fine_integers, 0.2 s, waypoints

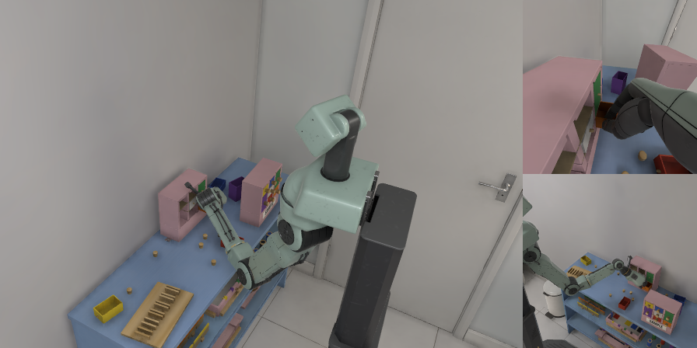R 617 -466 110, 49 -16 -85, -26 -97 4, 0, tips 20 49 148, 22 65 150, 8 54 75, -14 51 68. Base. Camera -113 918 1375, 27 -77 -57, -92 -38 8
61674,-46588,10999,29068,-3634,8068,0,2018,4862,14803,2209,6507,14968,829,5390,7546,-1357,5147,6776,0,0,0

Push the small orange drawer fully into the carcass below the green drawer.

62176,-46650,10984,29071,-3628,8066,0,2260,5961,14414,2392,5428,14562,829,5387,7528,-1352,5065,6828,3,0,0
